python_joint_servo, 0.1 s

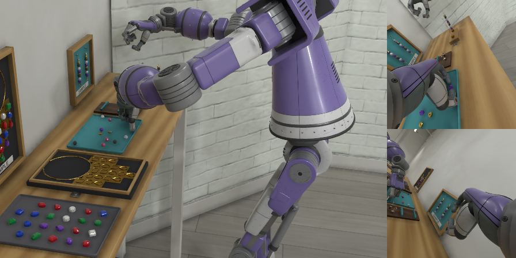R joints 62 27 -27 52 113 -67 -80, 614 -134 155, 26 62 -74, 30 68 67, 8, tips 17 31 106, 18 64 108, 6 43 74, -10 40 66. L joints 64 58 -77 100 82 -39 -24, 439 178 -1, 0 -1 -100, -53 85 -1, 8, tips 17 -30 106, 18 -64 107, 6 -43 74, -10 -40 66. Torso joints 519. Base. Camera -265 1495 729, 32 -84 -44, -93 -37 4
right.servo_j([1.087, 0.471, -0.463, 0.903, 1.973, -1.162, -1.389])
right.gripper.move(0.008)
right.move_thumb(0.017, 0.031, 0.106)
right.move_index(0.018, 0.064, 0.108)
right.move_middle(0.006, 0.043, 0.074)
right.move_ring(-0.010, 0.040, 0.066)
left.servo_j([1.122, 1.013, -1.340, 1.744, 1.424, -0.679, -0.412])
left.gripper.move(0.008)
left.move_thumb(0.017, -0.030, 0.106)
left.move_index(0.018, -0.064, 0.107)
left.move_middle(0.006, -0.043, 0.074)
left.move_ring(-0.010, -0.040, 0.066)
torso.move(0.519)
base.move(0.000, 0.000, 0.000)

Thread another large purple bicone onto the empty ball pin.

right.servo_j([1.088, 0.471, -0.463, 0.903, 1.973, -1.162, -1.389])
right.move_thumb(0.017, 0.030, 0.106)
right.move_middle(0.006, 0.043, 0.075)
right.move_ring(-0.010, 0.040, 0.067)
left.servo_j([1.121, 1.013, -1.340, 1.742, 1.424, -0.679, -0.413])
left.gripper.move(0.006)
left.move_thumb(0.017, -0.033, 0.106)
left.move_index(0.018, -0.061, 0.108)
left.move_middle(0.006, -0.044, 0.074)
